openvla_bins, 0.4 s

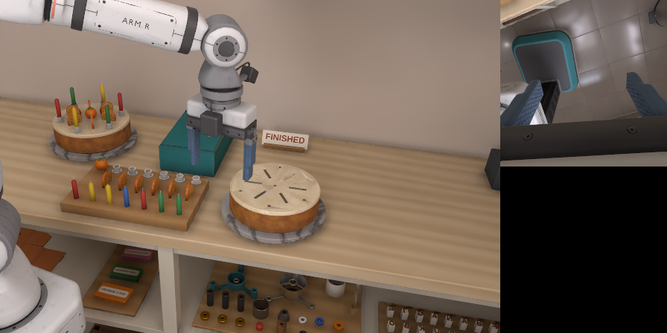R -52 -3 902, -4 86 51, 90 26 -36, 95. Base. Camera 752, 4 -86 -52

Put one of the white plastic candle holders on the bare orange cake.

111 121 203 127 150 142 97 129 128 128
